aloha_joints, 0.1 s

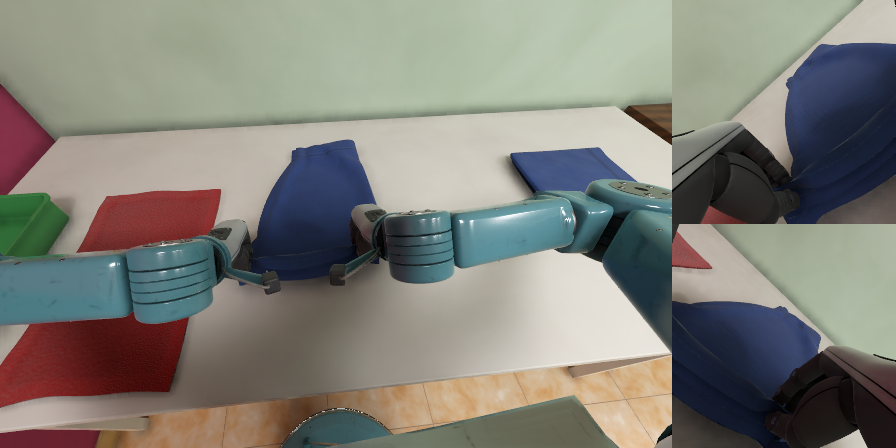R joints 73 38 -84 137 25 -99 91, 430 -106 868, 8 3 -100, 100 -1 8, 1, tips 18 42 122, 22 57 125, 5 58 125. L joints 78 38 -88 136 27 -97 94, 435 101 867, 8 -3 -100, -100 1 -8, 0, tips 13 -42 122, 17 -57 125, 3 -56 124. Torso joints 241. Base. Head -10 52. Camera 170 -13 1288, 61 -11 -79, -17 -99 0
[1.369, 0.656, -1.545, 2.374, 0.473, -1.686, 1.632, 0.00, 0.013, -0.042, 0.122, 0.017, -0.057, 0.125, 0.003, -0.056, 0.124, 1.279, 0.665, -1.459, 2.399, 0.438, -1.735, 1.584, 0.01, 0.018, 0.042, 0.122, 0.022, 0.057, 0.125, 0.005, 0.058, 0.125, 0.241, 0.000, 0.000, 0.000, -0.173, 0.906]

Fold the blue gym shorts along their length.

[1.376, 0.653, -1.537, 2.370, 0.485, -1.687, 1.628, 0.00, 0.019, -0.069, 0.108, 0.020, -0.037, 0.116, 0.004, -0.048, 0.120, 1.298, 0.667, -1.461, 2.397, 0.456, -1.731, 1.587, 0.00, 0.019, 0.068, 0.109, 0.020, 0.037, 0.116, 0.005, 0.047, 0.120, 0.241, 0.000, 0.000, 0.000, -0.173, 0.906]
